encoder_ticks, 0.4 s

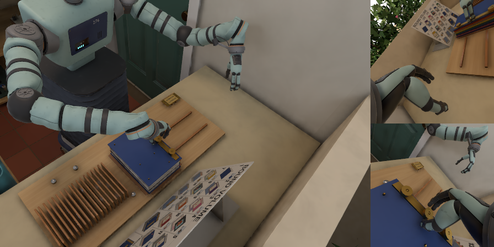R joints 93 57 -82 77 144 -65 -37, 594 -136 99, 0 0 -100, 13 99 0, 34, tips 13 16 105, 20 62 105, 5 63 105. L joints 70 32 1 70 89 -117 13, 667 228 168, 0 0 -100, -73 68 0, 60, tips 13 -3 104, 18 -76 105, 4 -76 105. Torso joints 180. Base. Camera 913 -549 858, -30 55 -78, 81 58 10
3111,2698,1118,2928,3683,1309,1628,34,13,16,105,20,62,105,5,63,105,2842,2408,2054,2842,3060,720,2198,60,13,-3,104,18,-76,105,4,-76,105,180,0,0,2048

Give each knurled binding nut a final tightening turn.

3115,2696,1114,2928,3681,1305,1635,17,13,23,105,20,53,105,5,52,105,2842,2408,2054,2841,3060,720,2198,60,13,-4,104,18,-76,105,4,-76,105,180,0,0,2048
